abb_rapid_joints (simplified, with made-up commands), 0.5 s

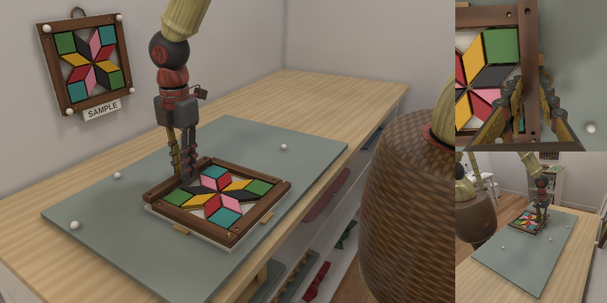R joints -22 29 30 89 0 31 -73, 568 214 67, 0 0 -100, 100 7 0, 24. Torso joints 293. Base. Camera 17 668 477, 59 -66 -46, -76 -65 -4
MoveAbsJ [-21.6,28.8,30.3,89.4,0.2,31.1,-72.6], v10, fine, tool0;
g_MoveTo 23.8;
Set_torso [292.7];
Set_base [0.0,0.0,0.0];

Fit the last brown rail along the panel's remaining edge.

MoveAbsJ [-21.6,30.0,30.8,88.8,0.2,30.0,-72.7], v30, fine, tool0;
g_MoveTo 0.0;
Set_base [-0.1,-0.1,0.0];
